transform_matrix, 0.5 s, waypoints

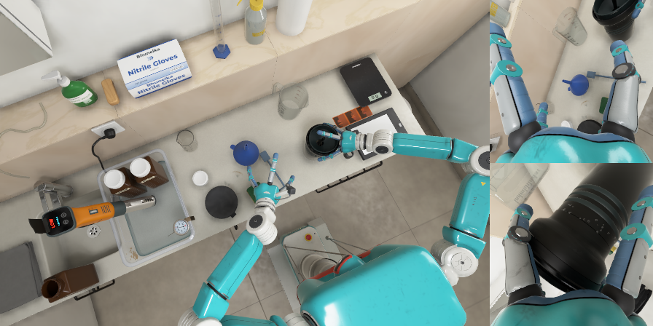R 578 -125 133, 49 71 -50, -82 57 0, 126, tips 0 -73 123, 97 0 108, 0 73 123, -97 0 108. L 523 142 274, 69 -49 -53, -59 -81 0, 126, tips 0 73 123, 96 0 109, 0 -73 123, -96 0 108. Camera 403 285 1150, 21 -9 -97, -40 -92 0
right matrix: -0.283 -0.825 0.489 0.578 -0.414 0.565 0.714 -0.125 -0.865 0.000 -0.501 0.133; gripper: 0.126; thumb: 0.000 -0.073 0.123; index: 0.097 0.000 0.108; middle: 0.000 0.073 0.123; ring: -0.097 0.000 0.108
left matrix: 0.429 -0.586 0.687 0.523 -0.315 -0.810 -0.494 0.142 0.846 -0.004 -0.532 0.274; gripper: 0.126; thumb: 0.000 0.073 0.123; index: 0.096 0.000 0.109; middle: 0.000 -0.073 0.123; ring: -0.096 0.000 0.108

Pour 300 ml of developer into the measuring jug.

right matrix: -0.283 -0.825 0.489 0.577 -0.414 0.565 0.714 -0.124 -0.865 -0.001 -0.502 0.133; gripper: 0.108; thumb: 0.000 -0.064 0.125; index: 0.092 0.000 0.113; middle: 0.000 0.061 0.127; ring: -0.092 0.000 0.113
left thumb: 0.000 0.074 0.122; middle: 0.000 -0.073 0.124
